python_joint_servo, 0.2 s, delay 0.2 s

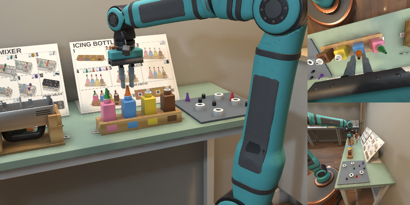R joints -5 -13 113 0 81 28, 519 40 158, -1 0 -100, 39 92 0, 19. Camera -494 848 506, 70 -64 -31, -68 -73 -4
arm.servo_j([-0.086, -0.226, 1.964, 0.001, 1.407, 0.483])
arm.gripper.move(0.019)

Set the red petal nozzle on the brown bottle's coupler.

arm.servo_j([-0.083, -0.229, 1.945, 0.001, 1.429, 0.479])
arm.gripper.move(0.020)
